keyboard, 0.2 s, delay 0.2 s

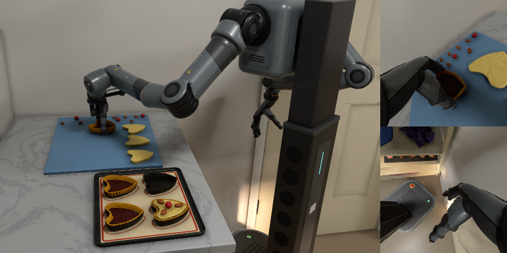R 365 650 1562, 37 84 -39, -75 52 41, 96, tips 17 -13 122, 29 106 123, 6 107 125, -18 107 121. L -315 568 1382, 1 100 0, 28 0 -96, 86, tips 17 2 124, 28 -100 125, 6 -102 125, -13 -41 60. Base. Camera 1432, 1 38 92, 100 -4 0

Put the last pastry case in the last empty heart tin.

L> d21 r13 s33 q1 x15
